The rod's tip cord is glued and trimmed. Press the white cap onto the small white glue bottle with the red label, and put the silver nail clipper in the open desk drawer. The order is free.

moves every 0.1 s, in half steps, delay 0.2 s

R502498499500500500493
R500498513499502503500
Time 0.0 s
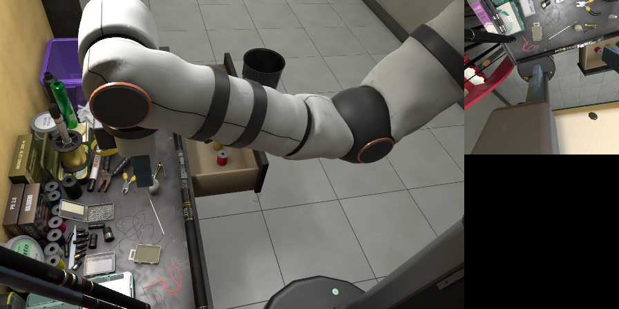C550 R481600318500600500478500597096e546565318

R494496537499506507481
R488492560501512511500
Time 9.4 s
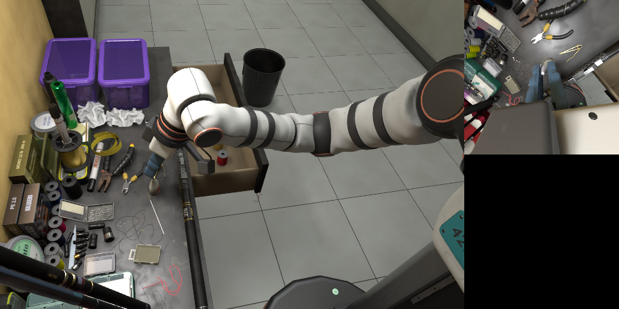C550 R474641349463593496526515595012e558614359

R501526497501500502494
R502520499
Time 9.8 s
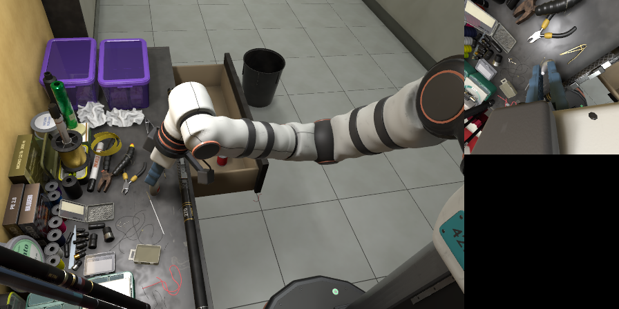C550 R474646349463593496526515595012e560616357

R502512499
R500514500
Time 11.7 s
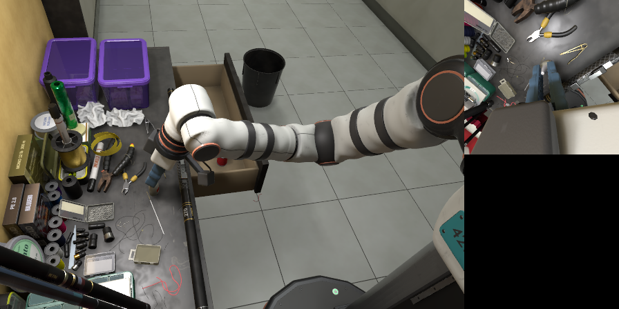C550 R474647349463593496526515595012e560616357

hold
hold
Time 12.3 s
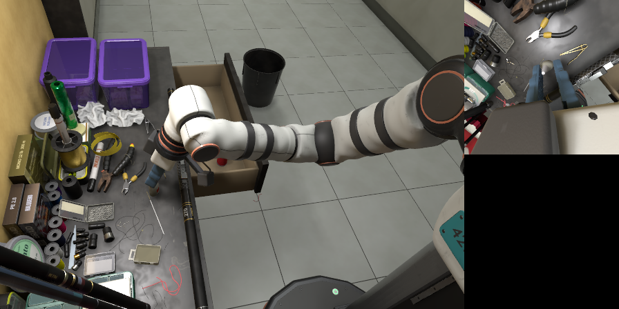C550 R474647349463593496526515595022e560616357

R501496497500500500504
R500488496500500500506
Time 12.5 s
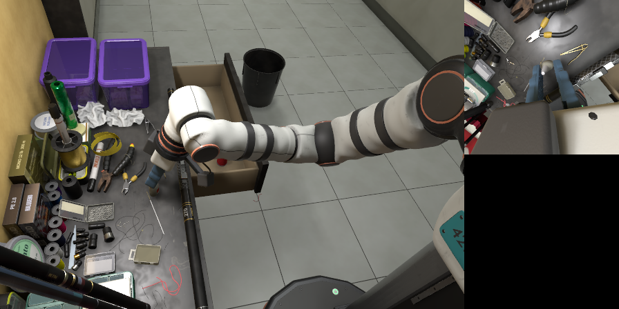C550 R474647349463593496526515595022e560616357

R500466496
R500446500502502499506
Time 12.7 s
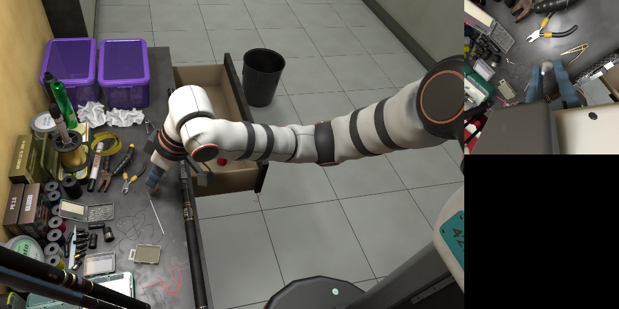C550 R474646349463593496526515595023e559616357

R495446521502510499500
R486456543503520496500
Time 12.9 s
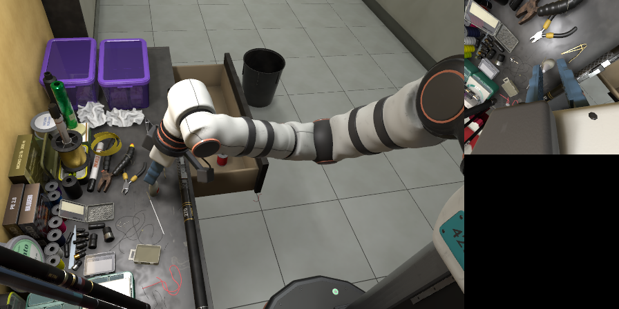C550 R474640349463593496527514595029e557614358

R482476561504528495500
R480494569504532495500
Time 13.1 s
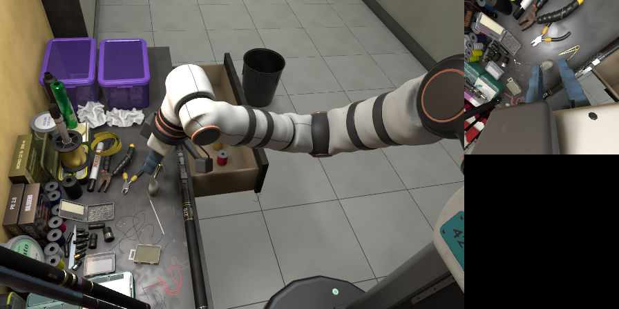C550 R472635355464593501537513592029e555611361

R481502571504534495500
R480504574504534495500
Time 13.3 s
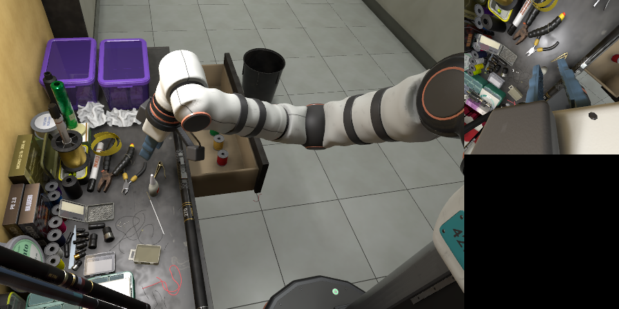C550 R470635363467594507548511587029e552609362

R480510574506534495500
R480518574507534496500
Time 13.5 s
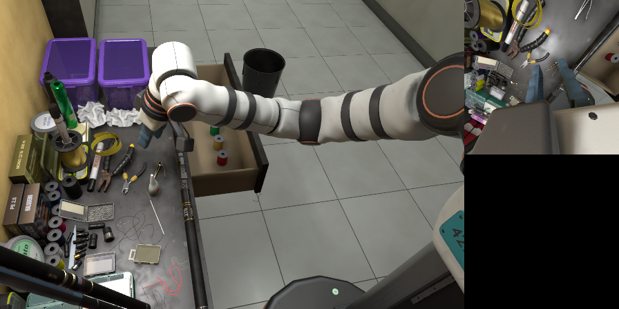C550 R468635370469595511556509582029e549607362

R479522572507534496500
R481522571507534496500
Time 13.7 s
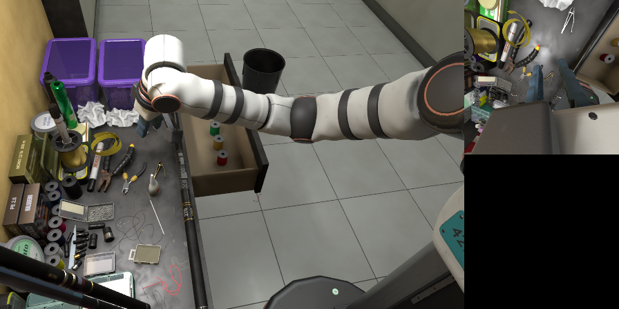C550 R466637378473595516567507574029e545605361

R485520566507532496500
R486518559505528497500
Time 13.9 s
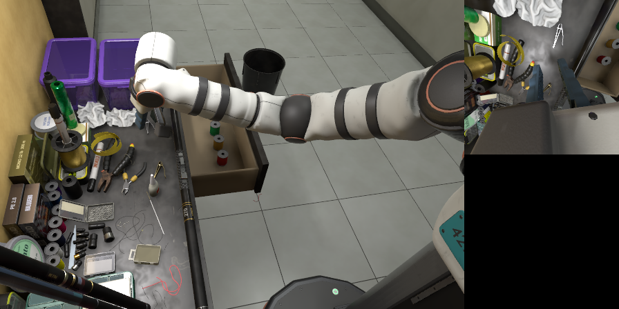C550 R463640386477595521576504565029e540602358

R488514542505522497500
R493508526504514498500
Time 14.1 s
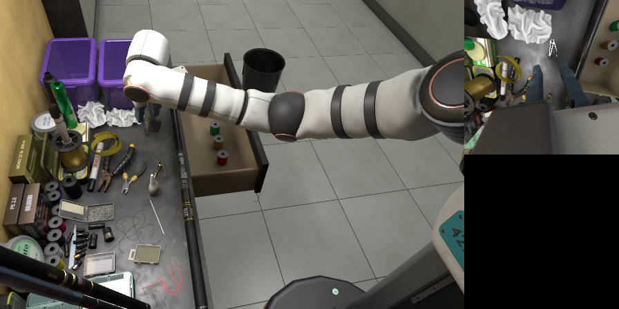C550 R461642393481595524582502557029e535598356

R498504510
R503500501503502501500
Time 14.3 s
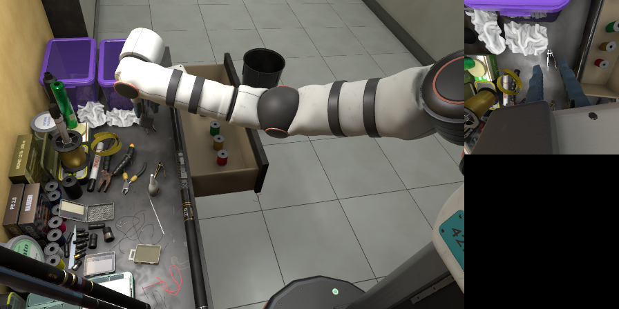C550 R460643396483595526585501552029e532595354

hold
R502498499
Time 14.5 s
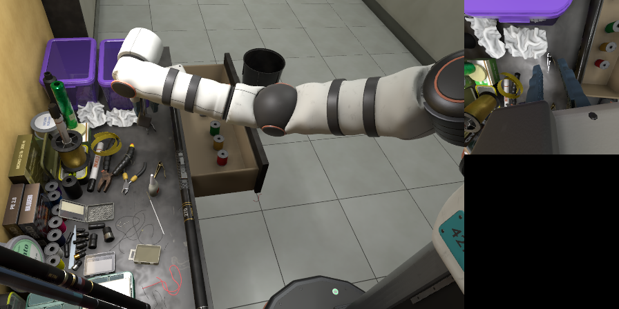C550 R460644397483595527586501551029e532595354

hold
hold
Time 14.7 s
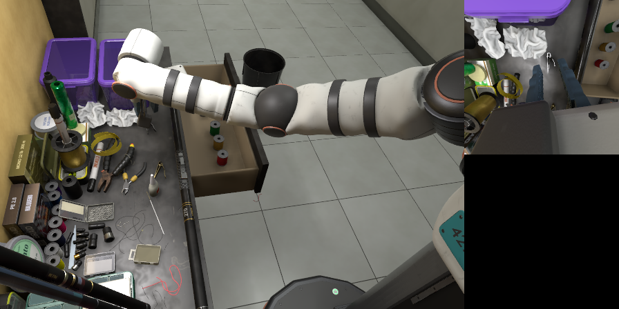C550 R460644397483595527586500551029e532595354

R504518498
R505538497
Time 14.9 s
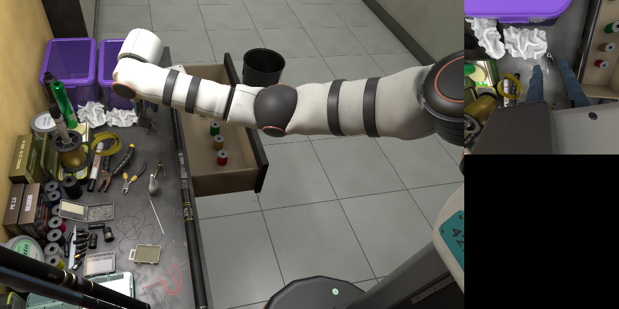C550 R460644397483595527586501551029e531595354

R504544498500502500500
R504540498
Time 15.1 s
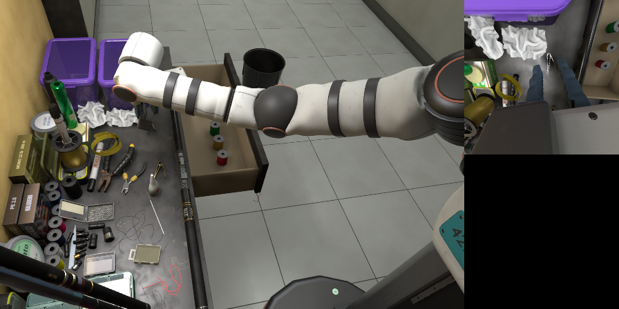C550 R461648397483595527586500551029e532595353

R503532496
R504522498500500500486
